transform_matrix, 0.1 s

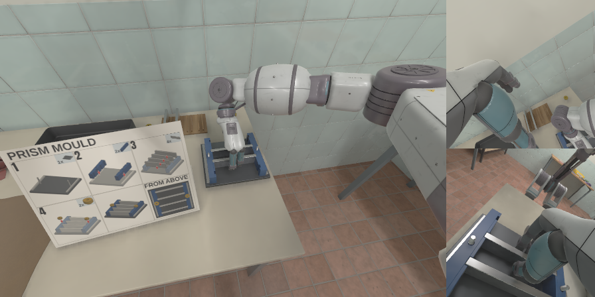R 597 -138 44, -3 0 -100, -100 6 3, 16, tips 21 40 153, 31 76 155, 6 78 154. L 664 -72 588, 0 0 -100, -100 0 0, 119, tips 22 14 152, 30 -130 154, 6 -130 154. Base. Head -11 49. Camera 203 -15 575, 65 -13 -75, -20 -98 0
right matrix: -0.062 -0.998 -0.028 0.597 -0.998 0.062 0.002 -0.138 -0.001 0.028 -1.000 0.044; gripper: 0.016; thumb: 0.021 0.040 0.153; index: 0.031 0.076 0.155; middle: 0.006 0.078 0.154
left matrix: -0.001 -1.000 0.002 0.664 -1.000 0.001 0.000 -0.072 0.000 -0.002 -1.000 0.588; gripper: 0.119; thumb: 0.022 0.014 0.152; index: 0.030 -0.130 0.154; middle: 0.006 -0.130 0.154
base: 0.000 0.000 0.000
head: -0.199 0.852

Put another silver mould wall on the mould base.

right gripper: 0.025; thumb: 0.021 0.035 0.153; index: 0.030 0.080 0.155; middle: 0.006 0.081 0.154
head: -0.198 0.853
